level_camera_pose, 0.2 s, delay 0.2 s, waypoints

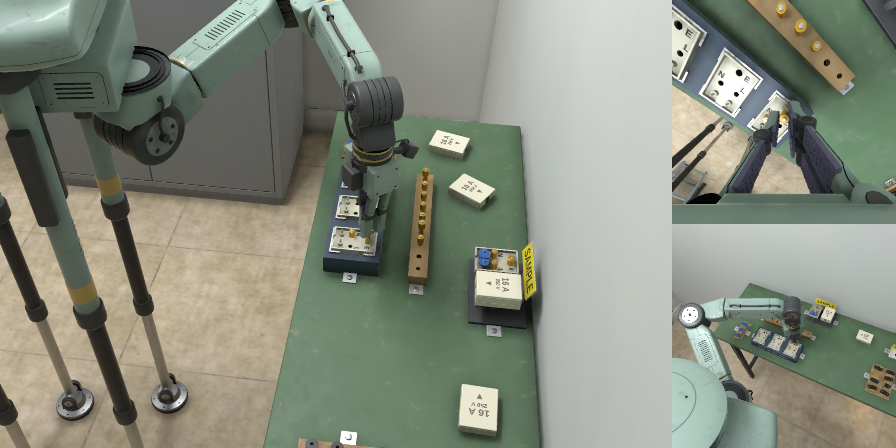R 60 905 940, 0 100 0, 54 0 -84, 11. Base. Camera 993, 0 70 72, 100 -1 0
R515726485500600500554500416011 B500500500

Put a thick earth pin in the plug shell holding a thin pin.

R515732485500600500554500416009
